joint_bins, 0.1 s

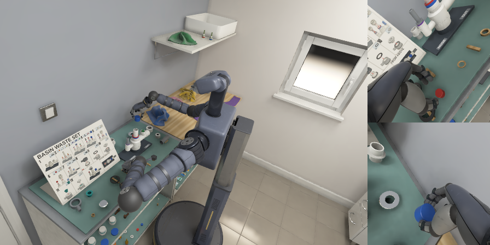R joints 40 35 -29 86 46 -70 2, 639 -260 132, 1 0 -100, 94 34 1, 35, tips 16 21 124, 24 71 125, 6 71 125, -10 43 56, -22 42 51. L joints 60 67 -97 131 26 -47 56, 397 189 73, 0 0 -100, -87 50 0, 39, tips 15 -20 124, 24 -74 125, 6 -74 126, -10 -40 66, -21 -39 59. Torso joints 726. Base. Camera -96 983 1131, 23 -79 -57, -92 -37 14

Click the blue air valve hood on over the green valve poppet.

126 129 127 148 124 117 142 53 128 129 128 127 127 128 128 128 128 128 128 128 128 128 128 128 128 128 128 128 128 128 104 128 128 128 128 128 128 128 128 128 128 128 128 128 128 128 128 128 128 128
